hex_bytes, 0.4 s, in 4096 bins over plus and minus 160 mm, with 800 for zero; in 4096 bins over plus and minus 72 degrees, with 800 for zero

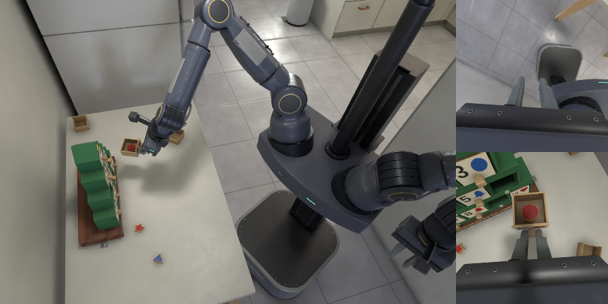R -229 853 643, -49 86 14, 9 -11 99, 13. L 464 718 245, 0 100 0, -68 0 74, 25. Base. Camera 1012, 5 80 60, 100 -7 0

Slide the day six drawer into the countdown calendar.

7CA7E192691E8256A1EEA800800800800800800C63800800800
